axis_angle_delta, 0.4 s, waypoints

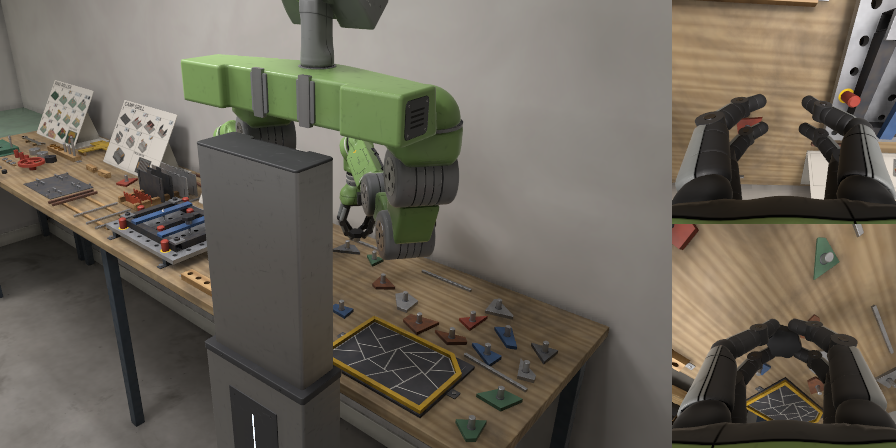R 440 222 150, 0 -1 -100, 77 -64 1, 8, tips 19 -12 145, 18 13 145, -18 18 146, -18 -17 146. L 276 552 155, -1 0 -100, 2 100 0, 39, tips 18 27 146, 18 -28 146, -18 -27 146, -18 27 146. Base. Camera -784 -723 873, 70 58 -41, 64 -77 0

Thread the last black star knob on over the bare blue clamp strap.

right position: -0.8 3.2 0.1; rotation: 0.05 0.01 1.00 13.9; gripper: 0.0; thumb: -0.1 1.4 -0.7; index: 0.2 -2.1 -1.1; middle: 0.2 -2.8 -1.4; ring: 0.2 2.9 -1.4
left position: 0.0 0.0 0.0; rotation: -0.92 -0.39 -0.04 0.1; gripper: 3.8; thumb: 0.0 0.0 0.0; index: 0.0 0.0 0.0; middle: 0.0 0.0 0.0; ring: 0.0 -0.1 0.0
base: 0.0 0.0 0.0
